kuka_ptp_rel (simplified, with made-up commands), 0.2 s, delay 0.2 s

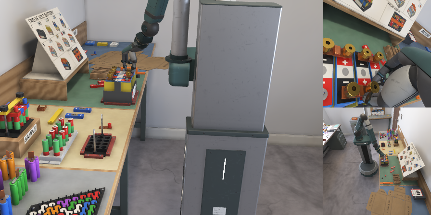R joints -48 36 124 -18 -1, 386 384 953, 2 0 -100, 66 75 1, 14, tips 16 27 124, 16 67 125, 7 45 74. Torso joints 746. Base. Camera -1255 207 1431, 93 1 -37, 3 -100 4

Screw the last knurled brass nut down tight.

GRIP(2.4)
SET_thumb({thumb_x -2.2, thumb_y 4.5, thumb_z 0.2})
SET_index({index_x 1.2, index_y -5.5, index_z 0.2})
